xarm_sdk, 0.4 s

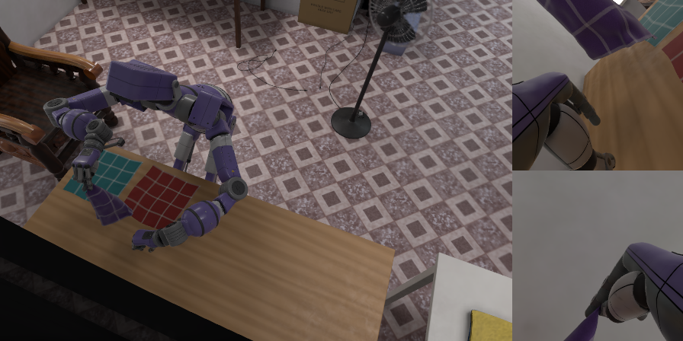R 583 10 1166, 75 31 -58, 53 22 82, 0, tips 5 51 121, 19 36 120, 6 46 63, -10 43 56. L 628 182 907, 30 -19 -93, -18 95 -25, 25, tips 15 -19 124, 15 -75 126, 7 -43 74, -10 -40 66. Base. Camera 826 741 2184, -47 -22 -86, -44 90 1
right.set_servo_cartesian([583.3, 9.6, 1166.2, 125.3, 0.0, 112.7])
right.set_gripper_position(0)
right.move_thumb(4.9, 51.2, 120.9)
right.move_index(19.3, 36.4, 119.7)
right.move_middle(6.4, 46.4, 62.5)
right.move_ring(-9.9, 42.7, 55.6)
left.set_servo_cartesian([627.6, 181.7, 906.5, -164.8, 14.4, -165.3])
left.set_gripper_position(224)
left.move_thumb(14.8, -18.6, 124.3)
left.move_index(15.1, -74.6, 125.8)
left.move_middle(6.6, -43.3, 74.0)
left.move_ring(-10.1, -40.3, 65.8)
base.move(0.0, 0.0, 0.0)

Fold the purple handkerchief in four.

right.move_thumb(17.8, 72.4, 111.2)
right.move_index(22.2, 22.8, 110.9)
right.move_middle(6.5, 44.5, 63.0)
right.move_ring(-9.9, 42.2, 55.7)
left.set_gripper_position(223)
left.move_thumb(14.9, -18.8, 124.3)
left.move_middle(6.6, -43.4, 73.4)
left.move_ring(-10.1, -40.3, 65.9)
